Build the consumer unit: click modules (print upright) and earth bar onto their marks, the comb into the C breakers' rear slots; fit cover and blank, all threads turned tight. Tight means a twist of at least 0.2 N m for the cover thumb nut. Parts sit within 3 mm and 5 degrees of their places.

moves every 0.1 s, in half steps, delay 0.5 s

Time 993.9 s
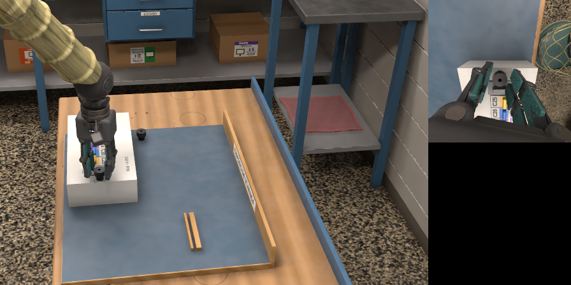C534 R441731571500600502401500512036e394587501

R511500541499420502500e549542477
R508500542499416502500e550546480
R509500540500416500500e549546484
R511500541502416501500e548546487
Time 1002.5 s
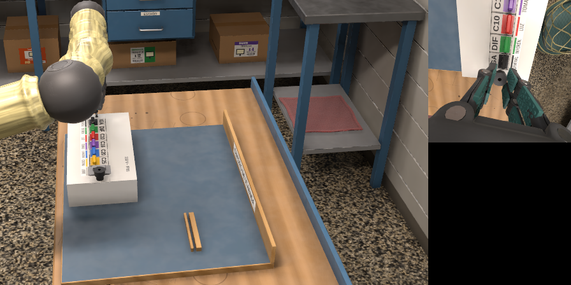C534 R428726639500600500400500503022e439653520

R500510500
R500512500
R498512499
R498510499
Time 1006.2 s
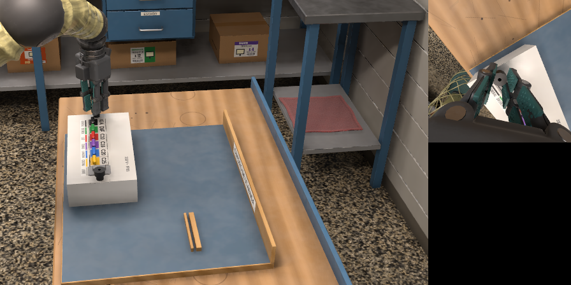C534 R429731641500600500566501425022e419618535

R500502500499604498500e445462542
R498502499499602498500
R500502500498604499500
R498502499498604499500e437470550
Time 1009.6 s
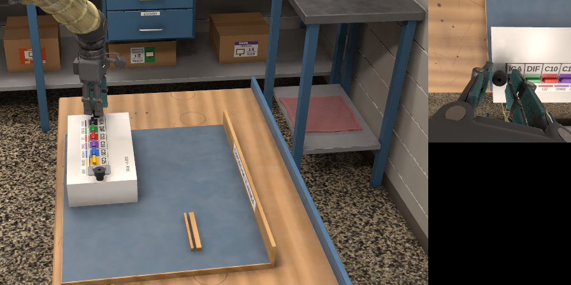C534 R429731641500600500508500400035e410609541

R498500499499398502500
R498502499500398500500e532542478
R499500502500396500500
R500500500499396502500e528544483
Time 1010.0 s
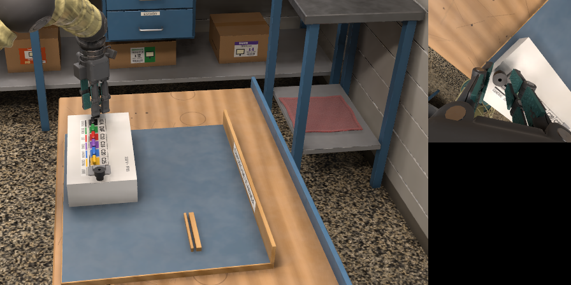C534 R429731641500600500583500444035e419619535

R500500500499396502500
R498502499500396500500e523540486
R498500501500396500500
R500500500499396502500e520538489
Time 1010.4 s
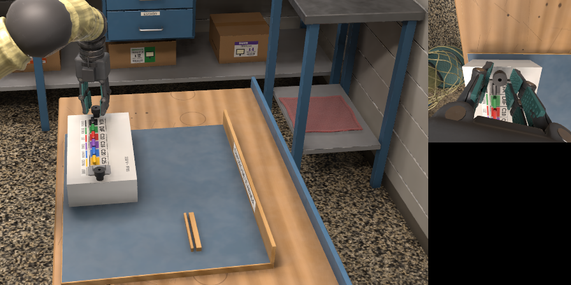C534 R429731641500600500598500519035e426628530

R499500502499398502500
R500500500500396500500e516536490
R500500500500396500500
R498500499499398502500e513532491
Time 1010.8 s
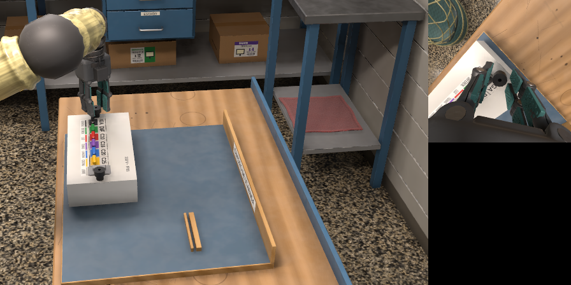C534 R428731641500600500563500577035e431637527

R498498501500398500500e514534496
R499500502500396500500
R500500500499396502500e510528495
R500500500499398502500
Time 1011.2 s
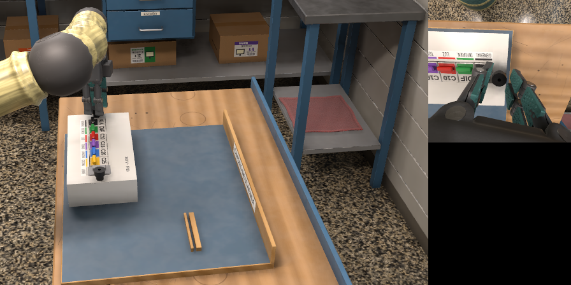C534 R429731641500600500480500598035e435644525

R500502500500402500500e509528497
R500498500500418500500
R498500499500442500500
R498500501500470500500
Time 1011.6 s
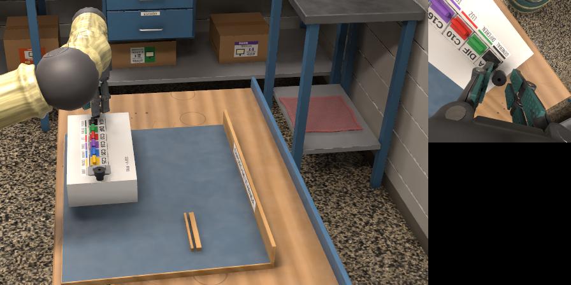C534 R428731641500600500422500563035e437651523

hold
hold
hold
R500498500500522500478e500500500
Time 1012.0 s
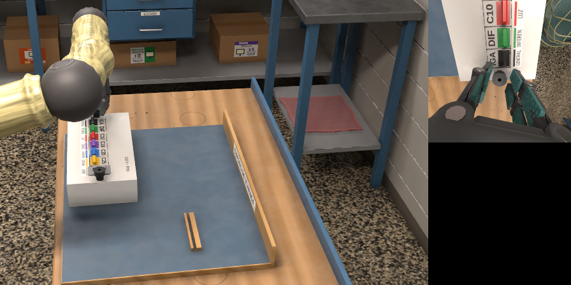C534 R429731641500600500400500507035e439655523

R500498500500546500500
R500500500500572500500e495484503
R500500500501592498500e493480502
R500500500501602498500
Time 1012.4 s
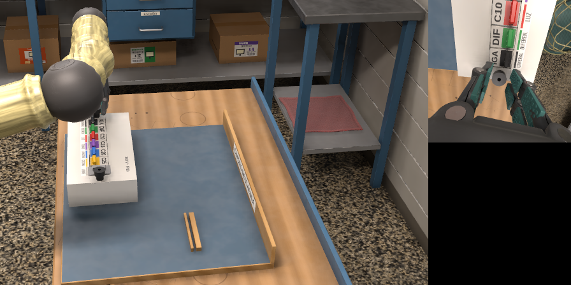C534 R428731641500600500400500505035e439655523

R498500499500604500500e491472503
R498498501500602500500e493476504
R498498501500602500500
R498498501501604498500e488470507
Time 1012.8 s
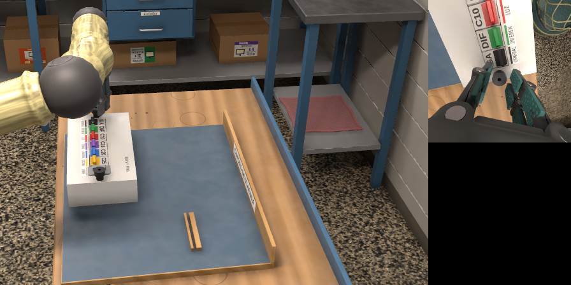C534 R429732641500600500420500560031e438652523

R498498501501604498500
R498498499500604500500e485468508
R498498499500602500500
R498498499501602498500e483466509
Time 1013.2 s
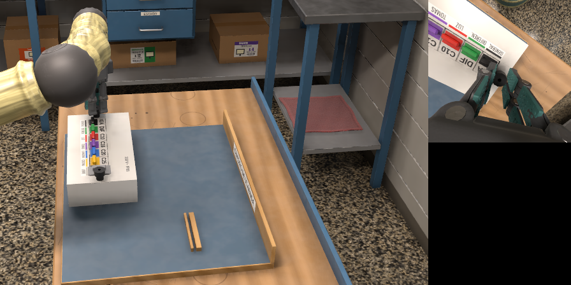C534 R429731641500600500486500599022e436645524

R498498499501604498500
R498498499500604500500e479462514
R498498499498604499500e478464516
R498498499499604498500
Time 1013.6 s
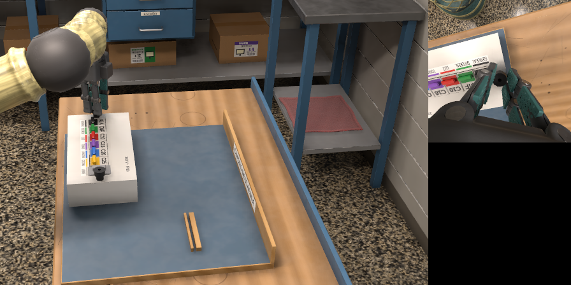C534 R429732641500600500560500580022e432638526

R498498499499604498500e473458519
R498498499499602498500
R498498499501602498500e468458522
R498498499499604498500
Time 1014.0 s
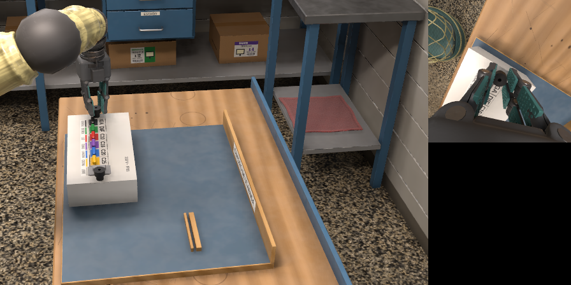C534 R429732641499600500597500522022e428631529

R498498499498604499500e460456528
R498498499498604499500
R498498499498604499500e455456532
R498498499499602498500
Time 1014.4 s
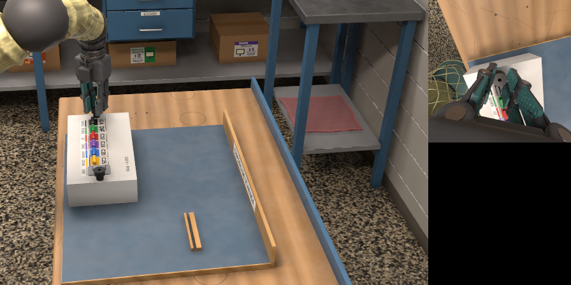C534 R429732641500600501585501447022e422622533

R498498499499604498500e450458539
R498498499498604499500
R498498499498604499500
R498498499498602499500e440464545
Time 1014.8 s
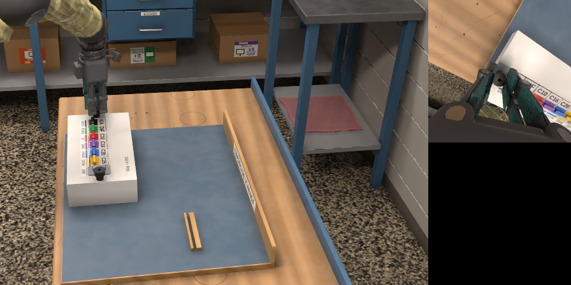C534 R429732641499600501522501402022e413612539

R498498499499602498500
R498498499499604498500e437472548
R498498499498604499500
R498498499498602499500
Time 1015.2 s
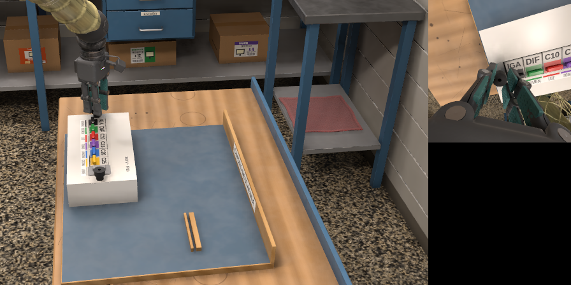C534 R429732641499600501438500422022e401603548

R498498499498600499500e433482555
R498498499499580498500
R499498498498556499500
R499498498498530499500e467498527
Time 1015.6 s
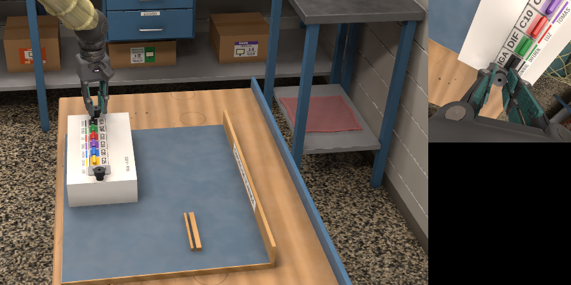C534 R429732641499600501402500479022e389597557

hold
hold
hold
R498498499498478499513
